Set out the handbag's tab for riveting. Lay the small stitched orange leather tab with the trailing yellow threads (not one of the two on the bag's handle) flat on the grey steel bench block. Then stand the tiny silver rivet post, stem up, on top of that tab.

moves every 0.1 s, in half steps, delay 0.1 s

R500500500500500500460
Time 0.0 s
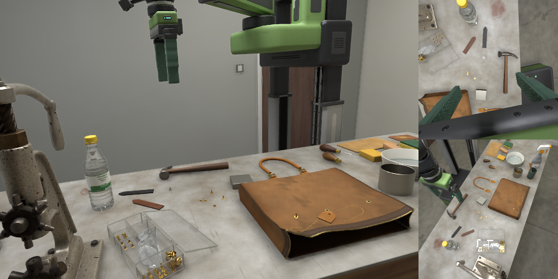C516 R474512422500600500464500593110e487445444

R509500492499498502460
R523500482499496504460
R547500461498492508460
R575498438496488511472
R596498420493484515500
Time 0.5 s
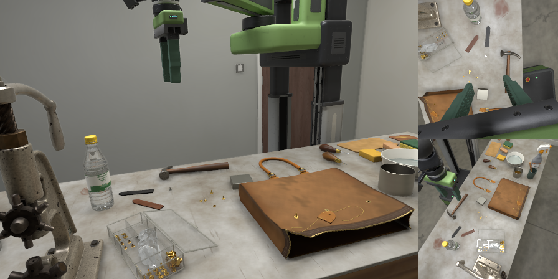C516 R478512419498600499462500592053e490445442

R607496411492482518500
R612494408490482518500
R613494406490480518500
R613492406491480516500
R613492405489480515500
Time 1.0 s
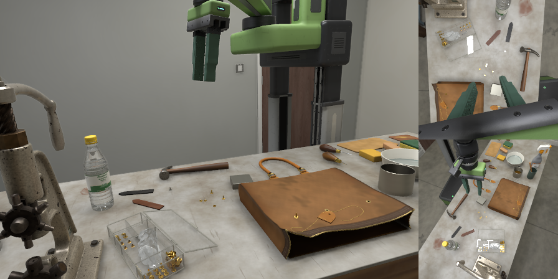C516 R501511400485599493450499587046e518445429

R615490405489480515500
R615490407488482517500
R615488407486480517500
R615486407487480515500
R613484406487480515500
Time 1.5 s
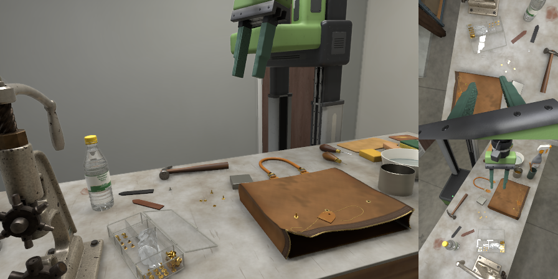C516 R521509383476596484440499580046e537445420

R615484407487480515500
R612482408487482515500
R606482413487482513500
R592484425488484511500
R572488441491488508500
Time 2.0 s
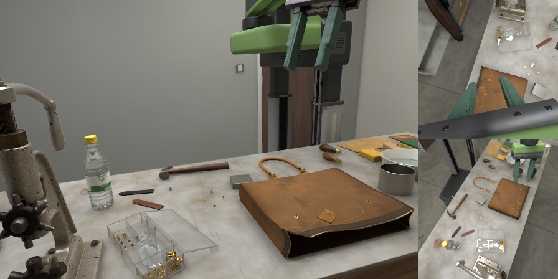C516 R543506366470591473431499572046e560445410

R547492461492492506500
hold
hold
hold
hold
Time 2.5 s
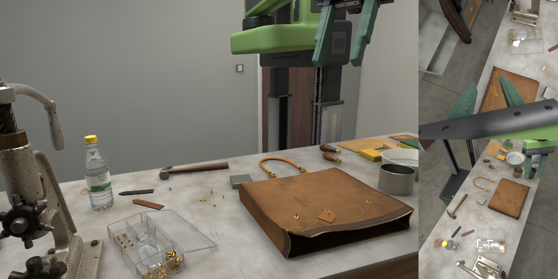C516 R550505359468589468428499569046e570445406

R500500500
R500504500
R500514500e498512499
R500526500e500524500
R500538500e500538500
R500550500e499548497
R500560500e497556497
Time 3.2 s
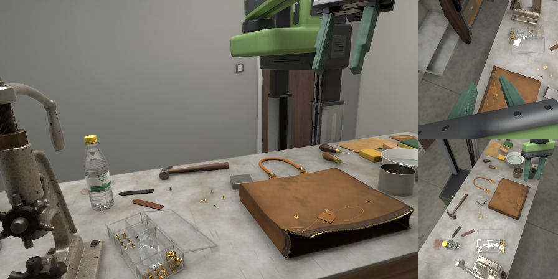C516 R551510359468589468428499569046e570450406

R500572500e494560494
R500574500e494562492
R500574500e494562494
R500574500e496562494
R500572500e497562497
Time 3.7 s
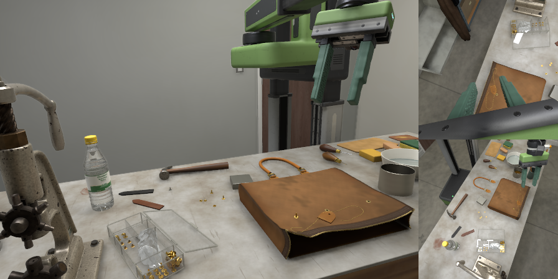C516 R551521359469590469428499569046e569460405

R500572500e499562497
R500570500e498562499
R500570500e498562499
R500570500e498562499
R500574500e497562497
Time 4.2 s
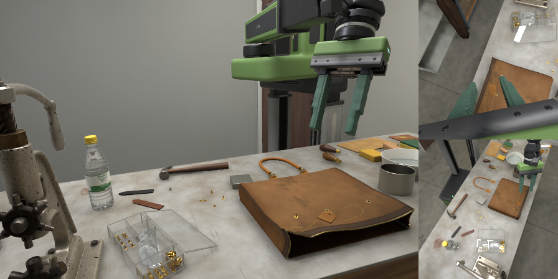C516 R551534359469590469428499569046e569472405

R500574500e497562497
R500572500e497562497
R500570500e498562499
R500572500e498562499
R500572500e499562497
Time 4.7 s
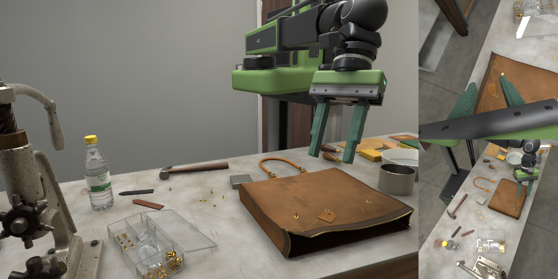C516 R551546359469590469428499569046e569485405

R500572500e499562497
R500570500e498562499
R500572500e498562499
R500572500e498562499
R500570500e498562499
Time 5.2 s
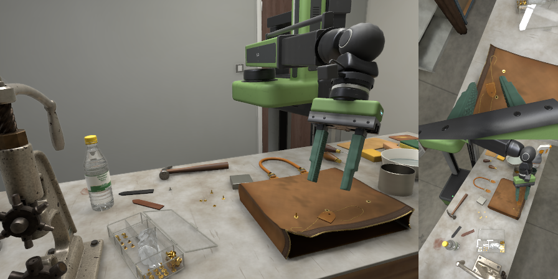C516 R551559359469590469428499569046e569497405

R500564500e501562503
R500554500e504558506
R500542500e503546505
R497526501e501528503
hold
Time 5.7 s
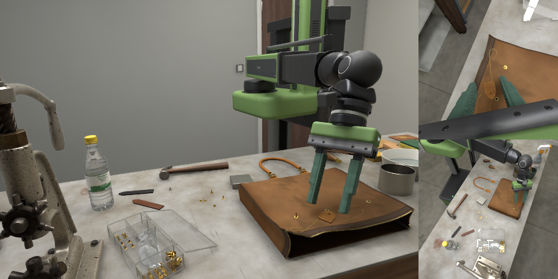C516 R551569359468589468428499569046e570509406

hold
R500500500
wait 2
R500502500503500499490
R500506500505500497500
R500510500510500495500
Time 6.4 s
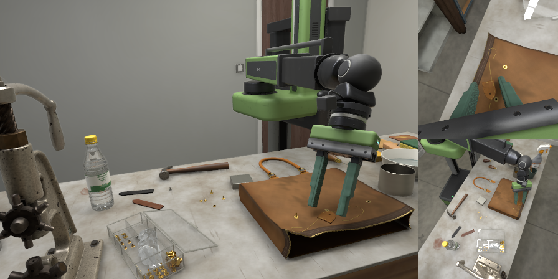C516 R551570359468589468428499569036e570511406

R500512500513500494500
R501514498515500494500
R501514498515500492500
R501512498515500494500
R500510500515500494500
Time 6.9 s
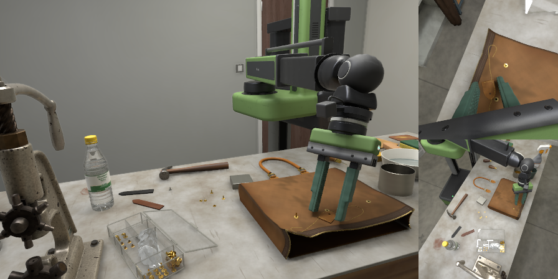C516 R551573359472593476428496569036e568511401

R500508500512500496500
R500506500509500497500
R500504500
hold
hold
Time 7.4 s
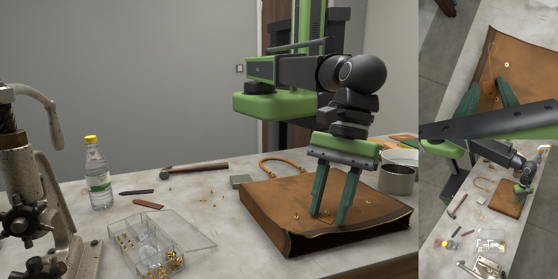C516 R551574359474595482427493569036e567511396

R500500500500500500483
hold
hold
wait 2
R498500499500500500493
R498500499500500500504
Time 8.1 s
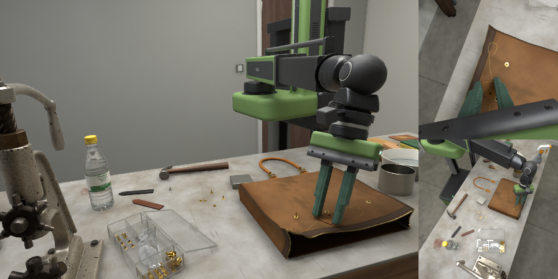C516 R551574359474595482427493568025e567511396

hold
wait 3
R499496502497500503500
R499492502491500508500
R499482504483498513500
R497470510476498522500
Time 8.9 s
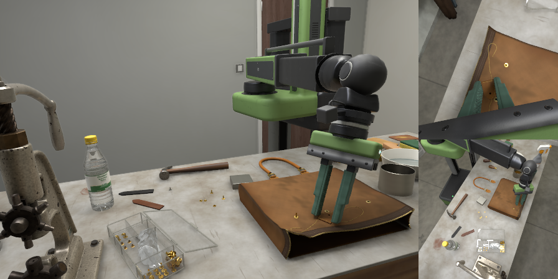C516 R551574359472594480428493569025e567511397

R489458520470496528500
R480450536467498531500
R464446560467498529500
R449448584469500524500
R439458602475500517500
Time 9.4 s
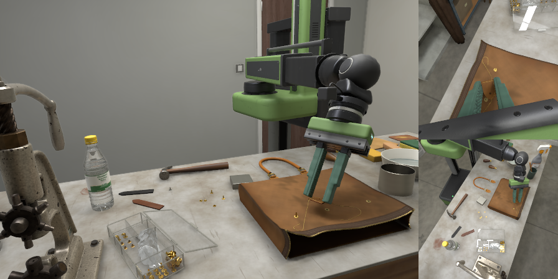C516 R547566365457582462428494569025e573511413

R433470613484500511500
R430484618490502505500
R428496617496502499500
R422508615502504494500
R420520609508502488500
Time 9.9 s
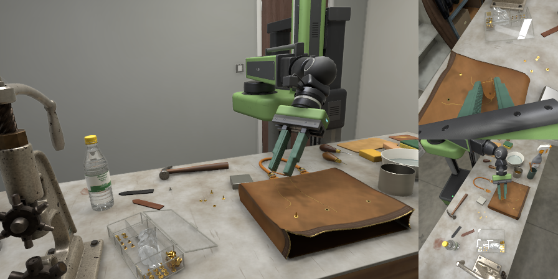C516 R534561387453575454428497569025e565511441

R414536596517504480500
R416548584524504472500
R428554579530504468500
R449554578531502464500
R471546577530500468500
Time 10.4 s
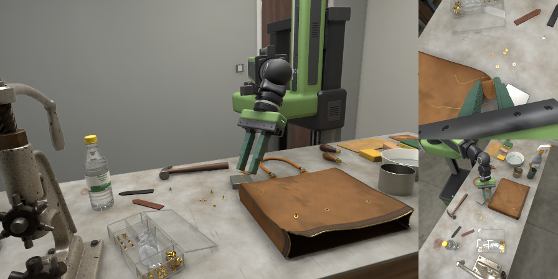C516 R518569405464587465429500571025e547511453

R488536568528500471500
R496526549522500478500
R501518530518500483500
hold
hold
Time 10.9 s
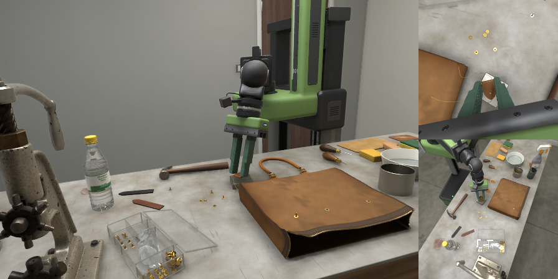C516 R516575416480596480429500571025e535511455

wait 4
R500500500
R500502500
R500506500
R500508500
R500510500
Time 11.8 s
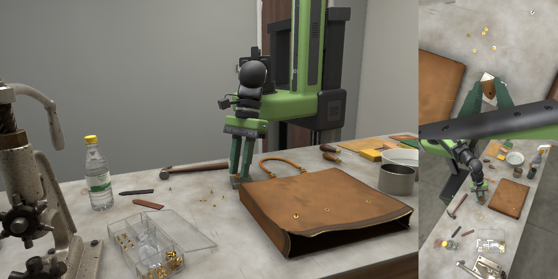C516 R516575417481596481429500571025e534511453

R500510500
R500512500
R500512500
R500512500
R500510500
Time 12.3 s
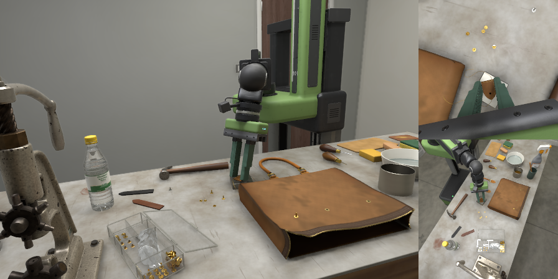C516 R516578417481596481429500571025e534513453

R500500500e500500500
hold
hold
hold
hold
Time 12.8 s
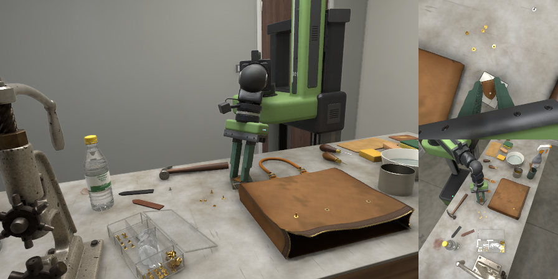C516 R516578417481596481429500571025e534513454

hold
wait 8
R500500500500500500512
hold
hold
hold
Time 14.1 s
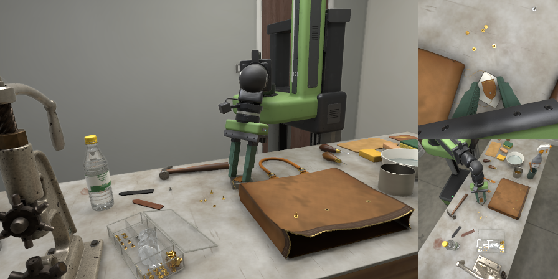C516 R516578417481596481429500571037e534513453

R497498497497500501500
R494494492494500506500
R484488478487500513500
R464478461480500521500
R438470452475500524500
R408468459475500524500
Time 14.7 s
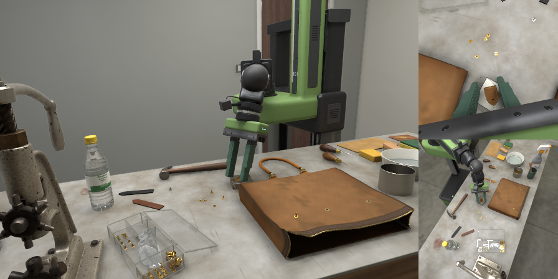C516 R513576413475593475429500571037e535513454

R388470476479500520483
R375474495484500516500
R370480510487500513500
R370486523
R373490528494500506500
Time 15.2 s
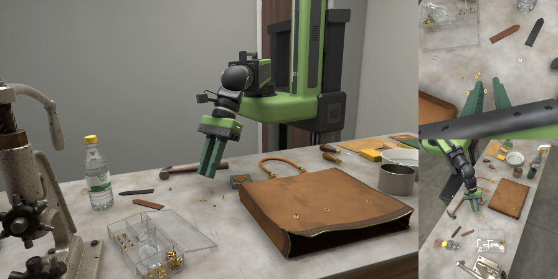C516 R489571410464586463429500571020e521513458

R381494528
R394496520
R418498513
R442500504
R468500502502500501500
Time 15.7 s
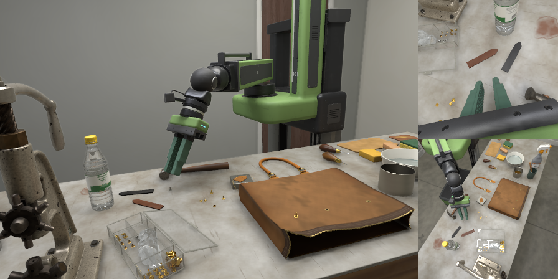C516 R470570414463585462429501570020e506513461

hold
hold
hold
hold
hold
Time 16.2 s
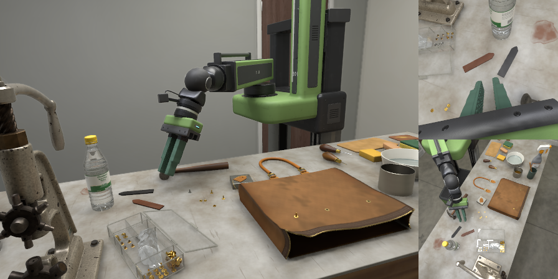C516 R468570414463585463429500570020e504513461

R529500488500502500500
R556500476500504500500
R580500469
R580500469500504500500
R557500479
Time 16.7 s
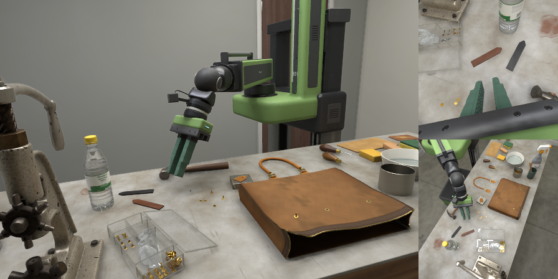C516 R477570410462585464430500572020e512513458

hold
R513500494498500499500
hold
hold
R500500500
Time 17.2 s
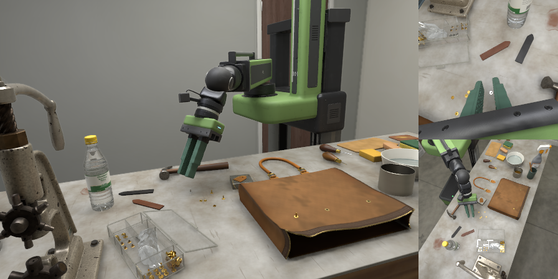C516 R481570409462585463431500572020e516513456

R500502500
R500510500e502512501
R500526500e502526501
R500540500e500540500
R500544500e500544500
R500534500e500534500
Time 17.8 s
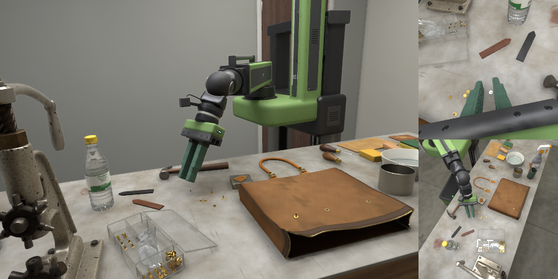C516 R481574409462585463431500572020e516516456

hold
hold
hold
hold
R500510500506500496500
R502518501509500490500
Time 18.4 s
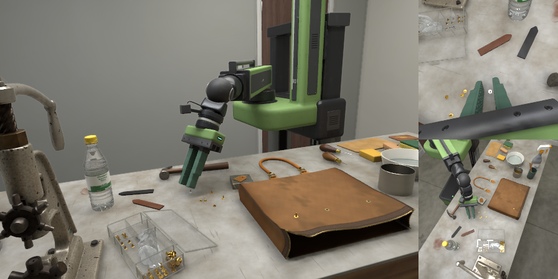C516 R481577409462585463431500572020e516520457

R502522501515500486500
R501522503515500486500
hold
R500508500
R500504500
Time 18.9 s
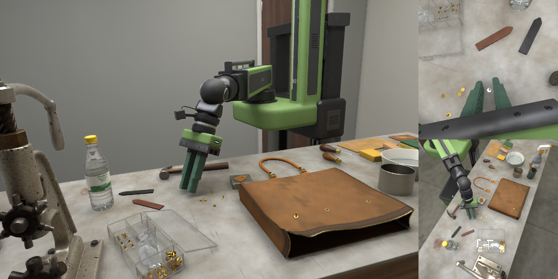C516 R482581409469590470431500572020e512520452

R500502500501500498480
hold
hold
hold
hold
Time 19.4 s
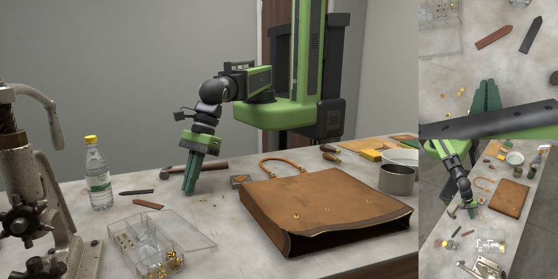C516 R482581409469591471431500572002e512520452

hold
R500496500
R500482500e500484500
R500468500e500468500
R500458500e500458500
R500462500e500462500
hold
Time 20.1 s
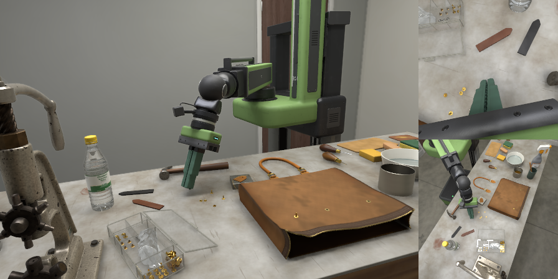C516 R482578409470591471431500572002e511517452

hold
hold
hold
R504494501496502505500
R514488502493504508500
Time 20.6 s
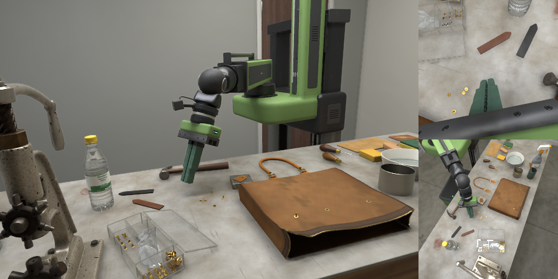C516 R482575409470591471431500572002e512514451

R539482509489512513500
R566480515487522515500
R593482518490532511500
R608488517493538508500
R616496519497540501500
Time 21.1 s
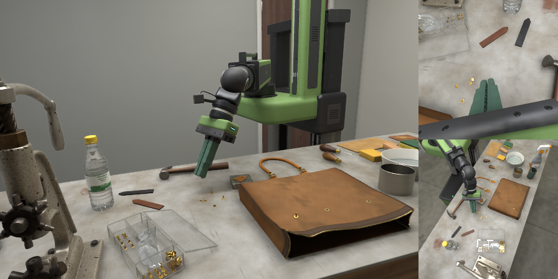C516 R492571411459586469440500580002e524514455

R616504523501540496500
R604512530505536491500
R585518530506530487500
R558520523507520485500
R534518513507512485500
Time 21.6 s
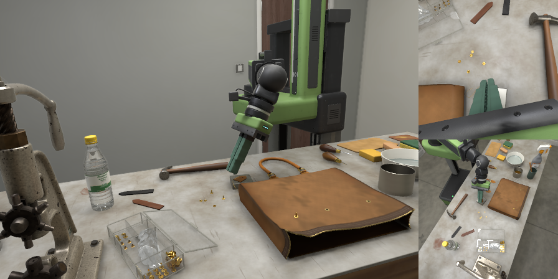C516 R512573416455587481461500592002e544514453

hold
R506506502502502492500
hold
hold
hold
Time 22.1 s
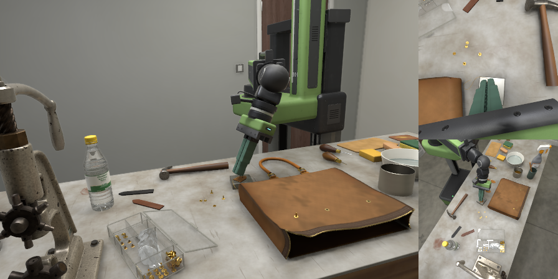C516 R515574417460590485464500593002e545514452

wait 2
R500502500
R500504500
R500508500
R498510499
R498510499
R498510499
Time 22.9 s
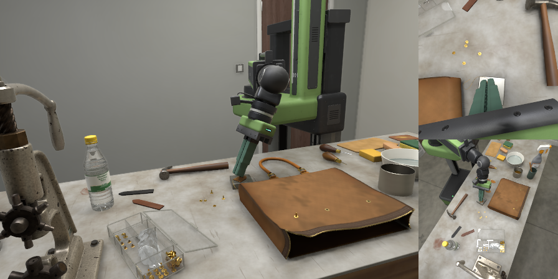C516 R515575417460590485464500593002e545515452

R500510500
hold
R500500500
hold
hold
